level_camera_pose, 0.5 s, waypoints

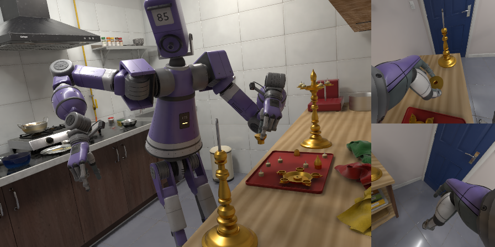R -353 333 892, 26 97 -2, -9 0 -100, 52, tips 15 1 124, 15 93 125, 7 43 75, -10 40 66. L 248 274 1009, -34 94 2, 8 0 100, 22, tips 18 -21 124, 19 -72 126, 6 -45 63, -10 -43 56. Base. Camera 505, -2 19 98, 99 12 0
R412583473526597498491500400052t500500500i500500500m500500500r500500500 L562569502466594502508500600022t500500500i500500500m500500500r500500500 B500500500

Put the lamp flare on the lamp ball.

Rt500501501 L543545463466594502509501600007t505464487i501535486m500500501
